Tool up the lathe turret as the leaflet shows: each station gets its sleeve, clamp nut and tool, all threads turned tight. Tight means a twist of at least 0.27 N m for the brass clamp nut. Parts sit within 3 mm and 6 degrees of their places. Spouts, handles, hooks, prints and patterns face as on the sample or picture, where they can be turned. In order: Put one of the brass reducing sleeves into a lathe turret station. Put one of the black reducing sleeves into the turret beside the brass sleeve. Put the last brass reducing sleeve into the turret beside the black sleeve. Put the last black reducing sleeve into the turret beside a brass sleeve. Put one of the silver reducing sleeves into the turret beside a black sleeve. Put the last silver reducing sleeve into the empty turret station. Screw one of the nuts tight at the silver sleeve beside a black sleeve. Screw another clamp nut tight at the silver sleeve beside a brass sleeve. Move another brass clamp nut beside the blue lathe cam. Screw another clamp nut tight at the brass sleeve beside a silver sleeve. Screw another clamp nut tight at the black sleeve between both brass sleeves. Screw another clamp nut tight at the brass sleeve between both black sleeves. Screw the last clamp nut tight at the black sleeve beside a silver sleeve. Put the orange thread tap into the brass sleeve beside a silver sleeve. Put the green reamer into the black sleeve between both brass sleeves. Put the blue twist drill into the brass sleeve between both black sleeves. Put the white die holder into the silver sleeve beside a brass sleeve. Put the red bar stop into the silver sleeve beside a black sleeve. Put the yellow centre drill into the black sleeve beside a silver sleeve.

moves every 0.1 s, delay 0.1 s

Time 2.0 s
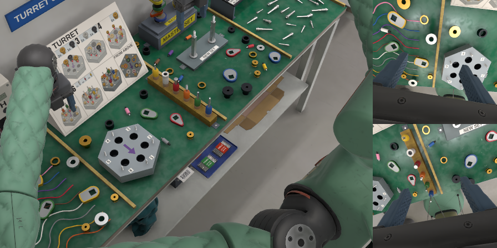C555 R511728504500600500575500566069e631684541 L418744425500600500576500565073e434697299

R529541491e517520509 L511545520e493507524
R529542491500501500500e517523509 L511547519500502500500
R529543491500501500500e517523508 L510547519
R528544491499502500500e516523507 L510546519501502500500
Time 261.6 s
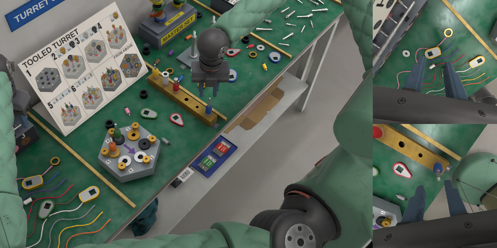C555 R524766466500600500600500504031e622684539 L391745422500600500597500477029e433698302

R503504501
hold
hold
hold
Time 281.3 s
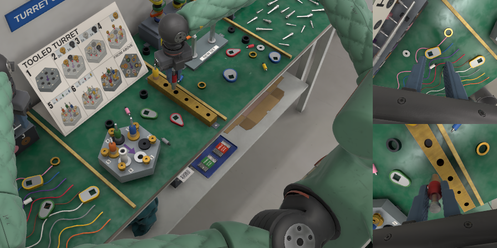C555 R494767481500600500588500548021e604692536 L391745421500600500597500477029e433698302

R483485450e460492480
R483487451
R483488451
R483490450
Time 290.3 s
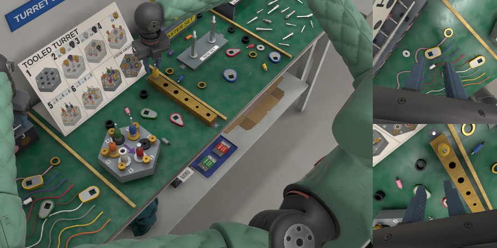C555 R478768495500600500588500548031e598697535 L391745422500600500597500477029e433698302

R503514523500498500500
R503514522
R503511517
hold
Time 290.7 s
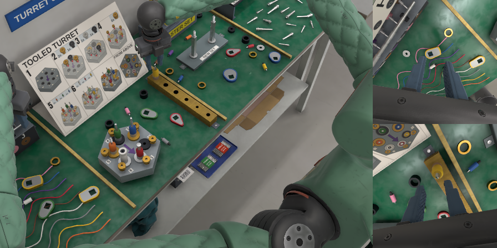C555 R479775506500600500587500550031e601702538 L391745422500600500597500477029e433698302

hold
R501498500
hold
hold
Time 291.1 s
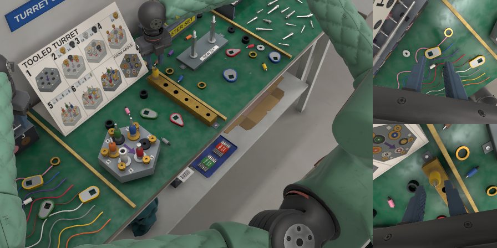C555 R479776507500600500587500550031e601703538 L391745421500600500597500477029e433698301

hold
R502498500
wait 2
R501500500
R501507500
R501514500
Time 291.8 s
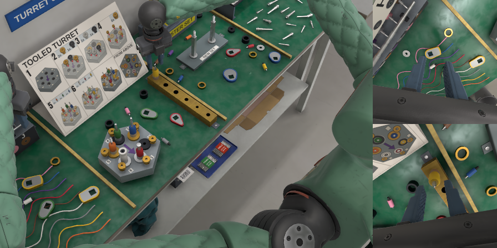C555 R479776508500600500587500550031e602703538 L391745422500600500597500477029e433698302

R501518500
R501517500e492512499
R501515499e491509498
R501511499
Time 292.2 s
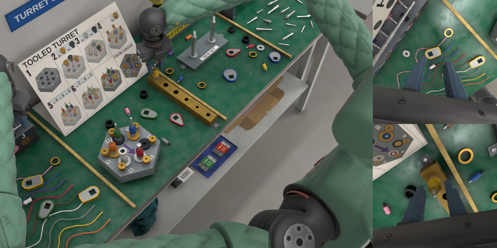C555 R479784508500600500587500550031e601706539 L391745422500600500597500477029e433698302

R501506500
hold
hold
hold
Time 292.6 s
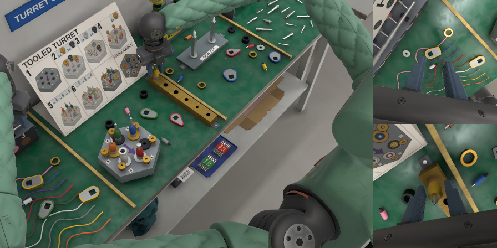C555 R479787508500600500587500550031e600708539 L391745422500600500597500477029e433698302

hold
hold
R502499499
hold
R501498499
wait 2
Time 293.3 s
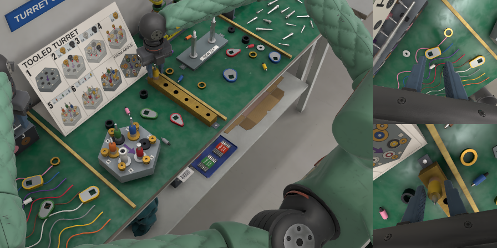C555 R479787507500600500587500550031e600708539 L391745422500600500597500477029e433698302

R501499500500500500469
hold
hold
hold
hold
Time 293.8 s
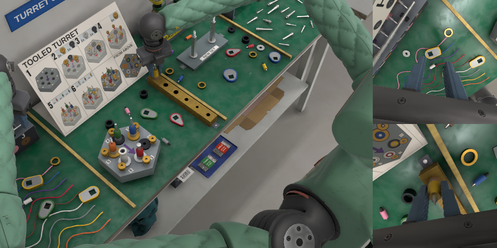C555 R479787507500600500587500550020e600708539 L391745422500600500597500477029e433698302

R502498500
R502497500
R501491500
R501485500
R501480500
R502478499
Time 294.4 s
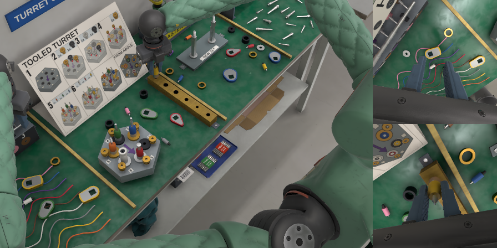C555 R479783507500600500587500550020e601706539 L391745422500600500597500477029e433698302

R501473497
R501469493
R500468479
R498470463e484487490
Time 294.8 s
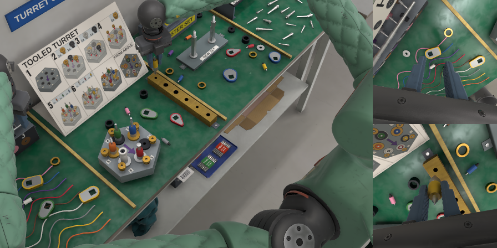C555 R479771503500600500587500550020e601700537 L391745422500600500597500477029e433698301

R497476453e478487487
R498481450e477488486
R498486447499501500500
R498488449
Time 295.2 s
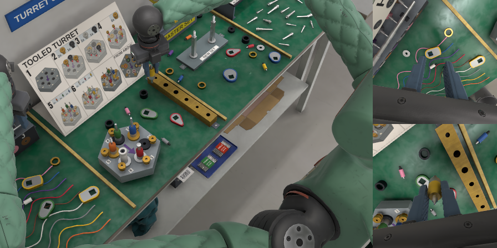C555 R478763485500600500587500550020e595694533 L391745421500600500597500477029e433698301

R498489447
R497490446
R497491446500501500500e470493480
R498490448e471492479
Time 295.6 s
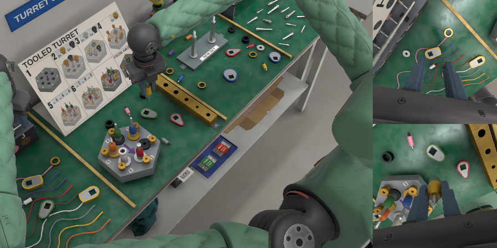C555 R476759459500600500587500549020e583689525 L391745422500600500597500477029e433698302

R498489446e470493477
R498493449e470497477
R498508456
R499523466
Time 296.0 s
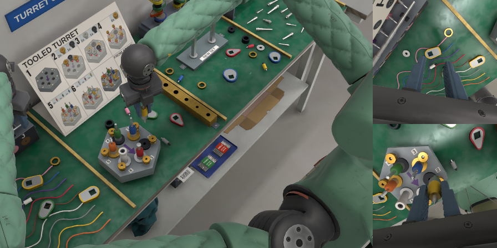C555 R474758437500600500587500548020e572685516 L391745421500600500597500477029e433698302

R500531480499501500500
R501527493
R502515499
R502504500
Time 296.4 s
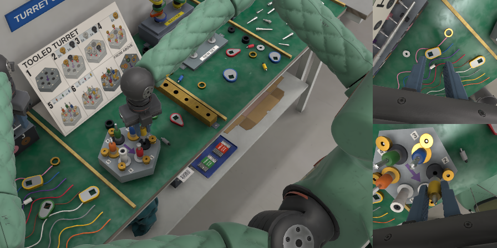C555 R474770432501600499588500548020e568691514 L391745422500600500597500477029e433698302

hold
hold
R500501501
R500505501501500501500
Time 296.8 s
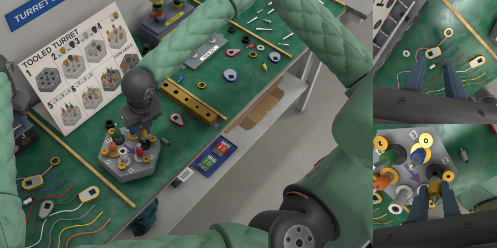C555 R474771432500600499588500548020e567692515 L391745421500600500597500477029e433698302

R501505501
R502504500
R501506500e494508498
R501509499e494508498
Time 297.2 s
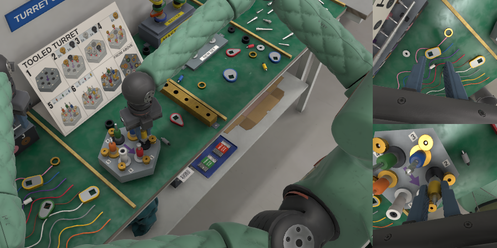C555 R474773432500600500588500548020e567693515 L391745422500600500597500477029e433698302

R501510500e494511499
R501510500e494511499
R501508500e494509498
R501504500
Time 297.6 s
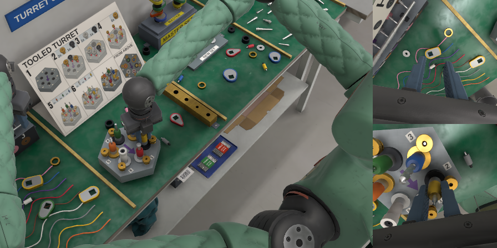C555 R474779432500600500588500548020e566695514 L391745422500600500597500477029e433698302

R501501500
hold
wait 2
R501499500500500500511
hold
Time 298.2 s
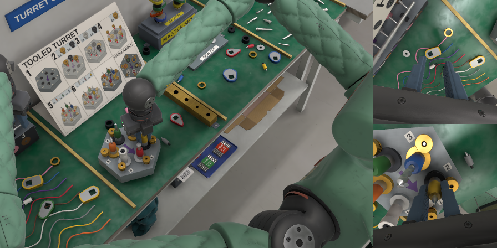C555 R474779432500600500588500548020e566695515 L391745422500600500597500477029e433698302

hold
hold
R502491499
R502479499
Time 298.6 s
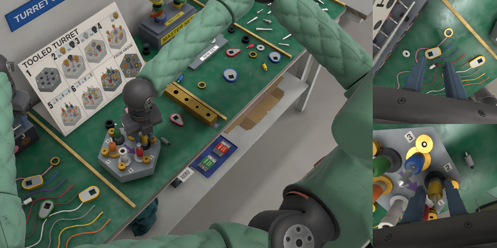C555 R474779432500600500588500548031e566695515 L391745422500600500597500477029e433698302

R501466500
R501455500
R505449501e507479497
R512451502e511479500
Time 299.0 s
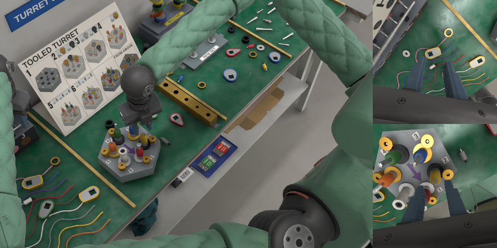C555 R474764432500600500588500548031e568689514 L391745422500600500597500477029e433698302

R520453504e516481504
R528459506e521484508
R531466506e522487509
R528475506
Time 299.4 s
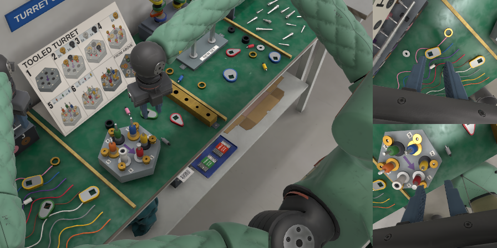C555 R483746434499600500588501548031e577679516 L391745422500600500597500477029e433698302

R520485504
R509493501
hold
hold
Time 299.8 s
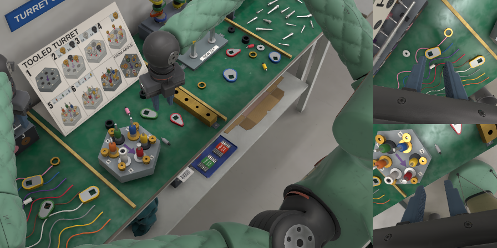C555 R489740435500600500588500548031e584675519 L391745422500600500597500477029e433698302

hold
hold
hold
R502498500
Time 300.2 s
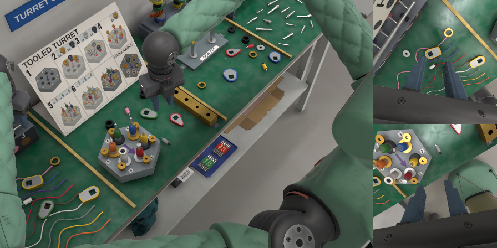C555 R489740436500600500588500548031e584675519 L391745422500600500597500477029e433698302

hold
hold
hold
hold
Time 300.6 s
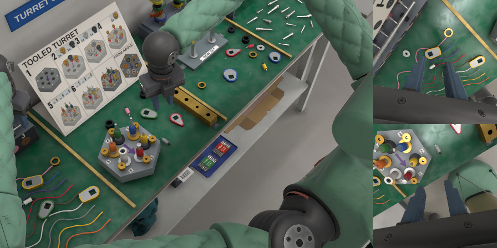C555 R489740436500600500588500548031e584675519 L391745422500600500597500477029e433698302

hold
hold
hold
hold
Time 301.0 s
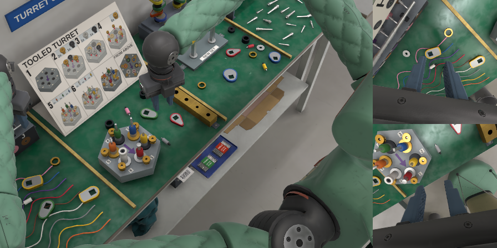C555 R489740436500600500588500548031e584675519 L391745422500600500597500477029e433698302

done
